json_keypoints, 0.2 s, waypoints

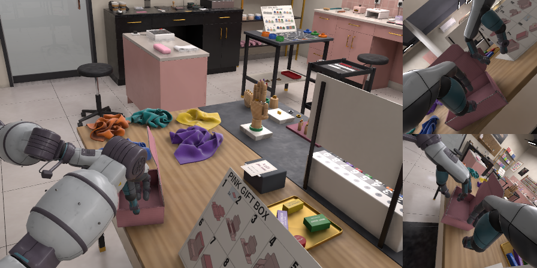R 478 -203 140, 9 0 -100, 51 86 5, 40, tips 22 28 153, 30 88 155, 5 89 155. L 446 -52 112, 39 1 -92, -89 25 -37, 29, tips 22 -34 153, 30 -82 154, 5 -84 154. Base. Camera 223 -1066 794, 42 80 -44, 89 -45 3
{"right": {"points": [467.0, -202.7, 259.4, 462.6, -228.3, 138.5, 493.0, -176.7, 141.3], "thumb": [21.5, 28.0, 152.9], "index": [29.8, 88.2, 154.5], "middle": [5.4, 88.5, 154.6]}, "left": {"points": [399.3, -54.1, 222.7, 424.0, -46.3, 102.9, 468.1, -58.7, 121.4], "thumb": [21.7, -33.5, 153.2], "index": [29.7, -82.4, 154.4], "middle": [5.4, -84.3, 154.2]}, "base": [0.0, 0.0, 0.000]}

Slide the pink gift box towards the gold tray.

{"right": {"points": [466.9, -202.2, 258.0, 462.4, -228.8, 137.2, 492.5, -176.6, 139.7], "thumb": [21.6, 27.9, 152.9], "index": [29.7, 88.7, 154.5], "middle": [5.3, 88.5, 154.6]}, "left": {"points": [435.6, -12.4, 230.5, 431.6, -4.9, 108.2, 478.9, -19.7, 116.1], "thumb": [21.7, -32.4, 153.5], "index": [29.7, -83.4, 154.9], "middle": [5.4, -83.4, 154.5]}, "base": [0.2, 0.2, 0.000]}
